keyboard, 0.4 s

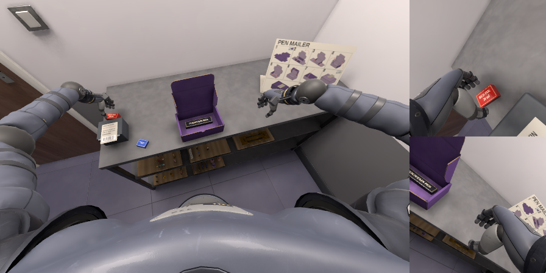R 275 487 418, 0 100 0, -31 0 95, 44, tips 15 17 124, 21 76 126, 4 77 126, -13 77 122, -27 79 110. L -538 595 502, -14 98 -16, -1 -16 -99, 62, tips 15 -8 124, 21 -85 125, 4 -85 125, -12 -86 121, -27 -88 109. Base. Head -3 60. Camera 1460, 0 87 49, 100 0 0

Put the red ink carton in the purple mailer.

L> f37 s1
